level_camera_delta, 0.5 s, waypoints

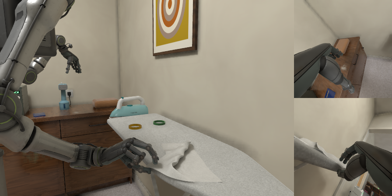R 7 319 623, 84 50 -19, 49 -86 -11, 29, tips 18 31 148, 28 79 149, 8 78 149, -12 48 79, -25 46 71. L -562 10 1509, 0 100 0, -36 0 -93, 114, tips 18 13 147, 25 -124 148, 5 -124 149, -15 -125 145, -33 -123 122. Camera 1205, 0 15 99, 100 1 0

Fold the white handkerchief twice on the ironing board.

R496496501500500500484t500507500i500490500m500488500r500500500l500500500 L500500500
